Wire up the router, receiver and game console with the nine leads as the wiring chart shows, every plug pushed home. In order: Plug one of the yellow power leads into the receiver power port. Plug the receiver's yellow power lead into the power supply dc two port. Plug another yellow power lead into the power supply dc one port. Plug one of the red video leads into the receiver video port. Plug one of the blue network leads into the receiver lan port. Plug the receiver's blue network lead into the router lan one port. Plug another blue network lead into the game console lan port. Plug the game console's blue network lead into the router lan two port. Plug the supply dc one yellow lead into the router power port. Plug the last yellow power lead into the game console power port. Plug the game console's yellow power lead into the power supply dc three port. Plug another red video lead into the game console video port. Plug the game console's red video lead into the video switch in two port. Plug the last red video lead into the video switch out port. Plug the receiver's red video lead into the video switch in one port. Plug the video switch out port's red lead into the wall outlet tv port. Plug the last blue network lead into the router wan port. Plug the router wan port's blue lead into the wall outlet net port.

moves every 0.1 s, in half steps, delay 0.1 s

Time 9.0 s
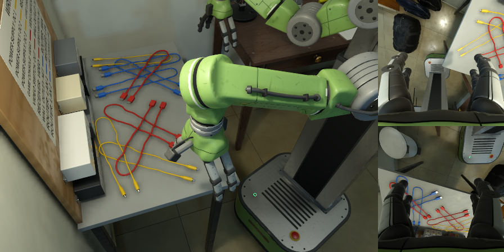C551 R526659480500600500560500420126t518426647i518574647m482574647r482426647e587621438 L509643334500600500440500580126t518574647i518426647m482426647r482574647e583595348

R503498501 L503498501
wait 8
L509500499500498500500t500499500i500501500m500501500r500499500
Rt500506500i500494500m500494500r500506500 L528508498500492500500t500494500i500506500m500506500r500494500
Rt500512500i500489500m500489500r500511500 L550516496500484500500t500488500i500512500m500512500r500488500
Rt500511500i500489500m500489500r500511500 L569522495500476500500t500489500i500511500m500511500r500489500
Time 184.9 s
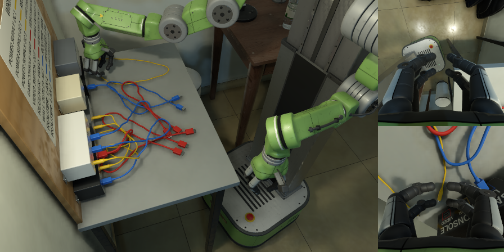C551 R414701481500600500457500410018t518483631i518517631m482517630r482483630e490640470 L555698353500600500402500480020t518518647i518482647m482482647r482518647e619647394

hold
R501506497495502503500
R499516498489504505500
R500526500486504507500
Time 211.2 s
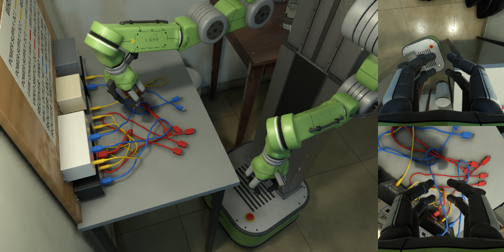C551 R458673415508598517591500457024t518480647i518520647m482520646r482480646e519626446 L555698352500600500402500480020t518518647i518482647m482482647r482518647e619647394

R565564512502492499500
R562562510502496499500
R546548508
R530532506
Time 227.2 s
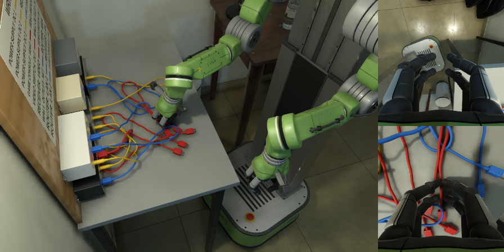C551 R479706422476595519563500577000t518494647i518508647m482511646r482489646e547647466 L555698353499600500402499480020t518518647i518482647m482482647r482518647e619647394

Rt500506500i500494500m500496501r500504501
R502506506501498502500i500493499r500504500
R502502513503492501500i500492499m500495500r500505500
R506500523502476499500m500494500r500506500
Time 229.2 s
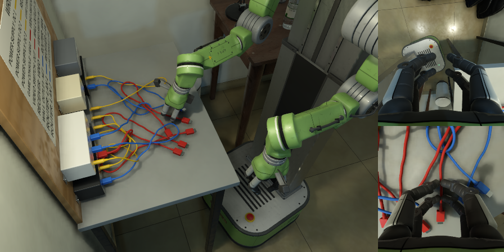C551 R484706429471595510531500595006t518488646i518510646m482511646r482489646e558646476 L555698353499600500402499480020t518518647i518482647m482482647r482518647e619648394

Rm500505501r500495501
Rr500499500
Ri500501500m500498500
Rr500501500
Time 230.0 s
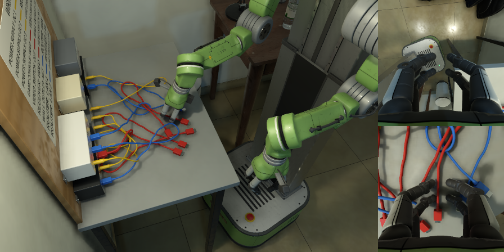C551 R484705428471595509530500595019t518483646i518517647m482518646r482482647e558646476 L555698353499600500402500480020t518518647i518482647m482482647r482518647e619648393

R498480501495500482500
R497468502491500468500
R497462502487500463500
R497466499489500469500
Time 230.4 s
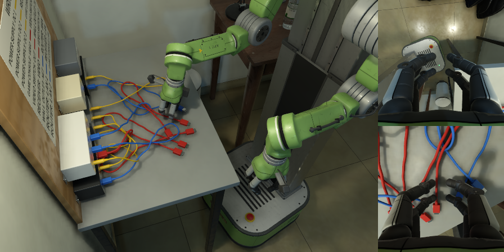C551 R484700429488599504530500595019t518483646i518517647m482517646r482483647e555644471 L555698353499600500402499480020t518518647i518482647m482482647r482518647e619648393

R497480499494500480500
R498492501
R501498502
hold
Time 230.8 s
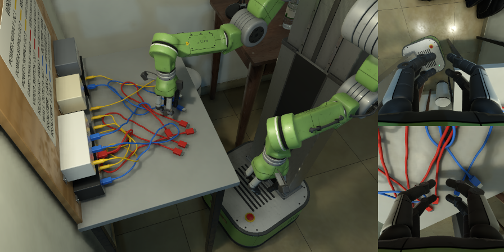C551 R484697428500600500530500595019t518483646i518517647m482517646r482483647e550642466 L555698353499600500402500480020t518518647i518482647m482482647r482518647e619648393

hold
hold
hold
hold
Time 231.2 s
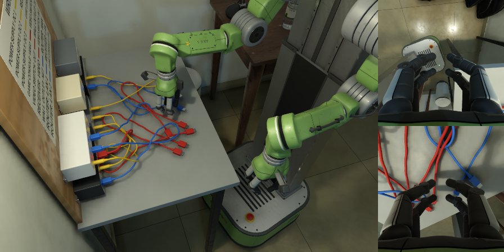C551 R484697429500600500530500595019t518483646i518517647m482517646r482483647e550642466 L555698353499600500402500480020t518518647i518482647m482482647r482518647e619648393

hold
hold
hold
hold
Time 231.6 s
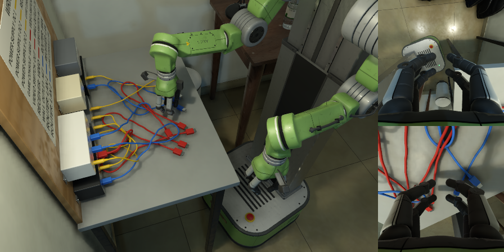C551 R484697429500600500530500595019t518483646i518517647m482517646r482483647e550642466 L555698353499600500402500480020t518518647i518482647m482482647r482518647e619648393

hold
hold
R494488492500502500500t500497500i500503500m500503500r500497500
R492476484500506500500t500496500i500504500m500504500r500496500
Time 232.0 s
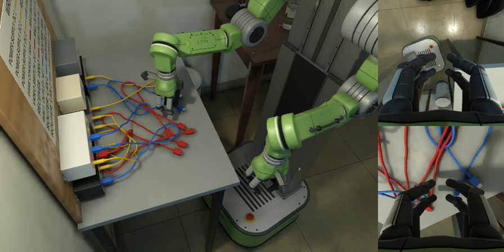C551 R484697428500600500531500595019t518483646i518518647m482517646r482483647e550642466 L555698353499600500402500480020t518518647i518482647m482482647r482518647e619648393

R501464476500514500500t500496500r500496500
R513462472500520500500e489500495
R526492473500524500500
R532526476500524500500
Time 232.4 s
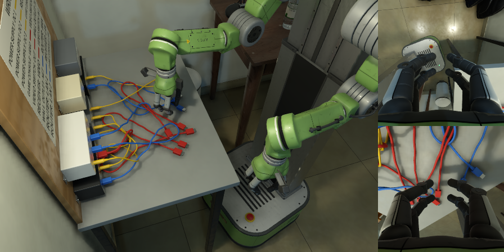C551 R484690423499600500542500591027t518478646i518521647m482521646r482478647e548641465 L555699353500600500402500480020t518518647i518482647m482482647r482518647e619648393

R527540482499518498500
R514538488499510498500
R506522494
hold
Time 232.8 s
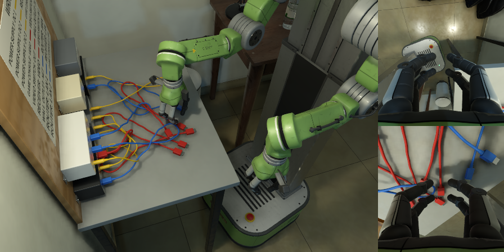C551 R489698420500600500552500586027t518478646i518521647m482521646r482478647e549646466 L555698353499600500402500480020t518518647i518482647m482482647r482518647e619648393

hold
hold
R494502506
R487506513
R483514518
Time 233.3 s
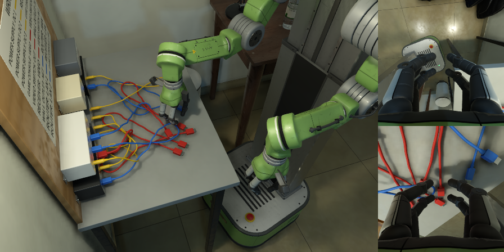C551 R489698420500600500552500586027t518478646i518521647m482521646r482478647e549646466 L555698353499600500402500480020t518518647i518482647m482482647r482518647e619648393

R480522520500498500500
R487530516
R493534507
R498528501
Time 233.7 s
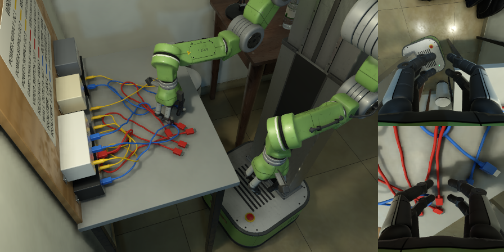C551 R485704424501600500551500586027t518478646i518521647m482521646r482478647e549648466 L555698353499600500402500480020t518518647i518482647m482482647r482518647e619648393

R503518498
R507508493499500503500
R510504486
R513504484
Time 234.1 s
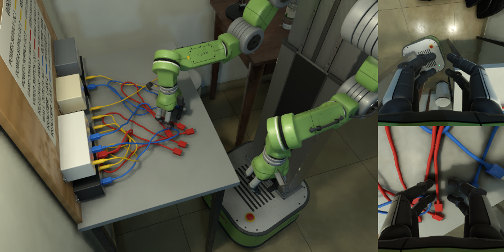C551 R485707423500600500551500586027t518478646i518521647m482521646r482478647e549649466 L555698353499600500402500480020t518518647i518482647m482482647r482518647e619648393

R517504486
R518504488i500501500
R513504491
Rm500501501
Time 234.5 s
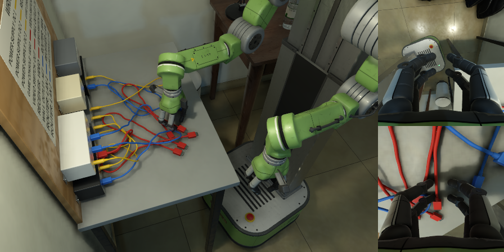C551 R488707420499600500551501586027t518478646i518521646m482521646r482479646e549649467 L555698353499600500402500480020t518518647i518482647m482482647r482518647e619648393

R504504499i500501501
Rr500498501
hold
Rm500502501
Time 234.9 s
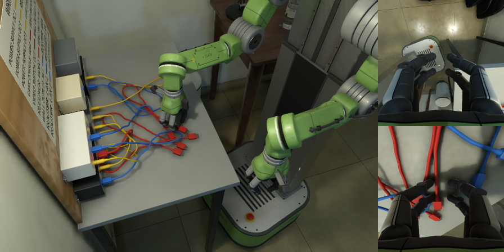C551 R489707420499600500551501586027t518478646i518521646m482521646r482479646e550649467 L555698353499600500402500480020t518518647i518482647m482482647r482518647e619648393

R503500501i500502501
R503490501r500498501
R502474499m500502501
R502458499i500500499m500501500
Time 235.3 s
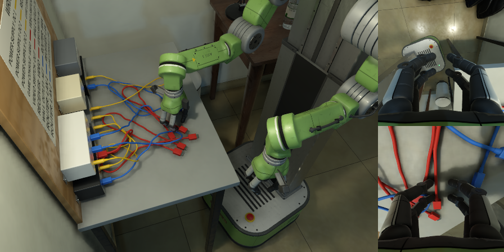C551 R489707420500600500551500586028t518478646i518522647m482522647r482478647e550649467 L555698353499600500402500480020t518518647i518482647m482482647r482518647e619648393

R501460502m500499499
R501470502r500501499
R500482500m500499500
hold
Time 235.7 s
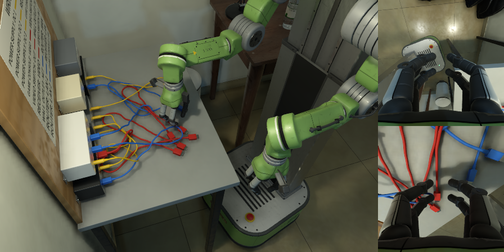C551 R489699420499600500551501586028t518478646i518522646m482522646r482478647e549646467 L555698353499600500402500480020t518518647i518482647m482482647r482518647e619648393

hold
hold
hold
R495504503500502500500
R489512505500506500500
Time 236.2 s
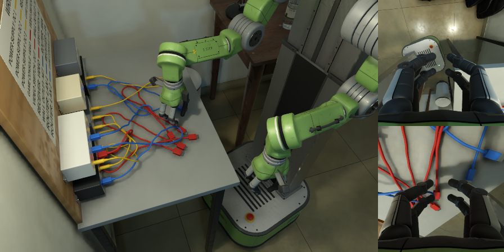C551 R489698419500600500551500586028t518478646i518522646m482522647r482479646e549646467 L555698353499600500402500480020t518518647i518482647m482482647r482518647e619648393

R486526504500508500500
R488536503500508500500
R491534501500506500500
R499528498
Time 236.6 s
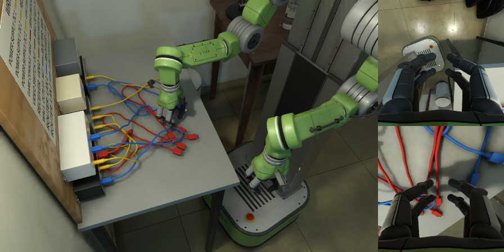C551 R486703420500600500555500583028t518478646i518522646m482522647r482479646e548648466 L555698353499600500402500480020t518518647i518482647m482482647r482518647e619648393

R506518494
R509510489
R516508484r500499501
R519508482
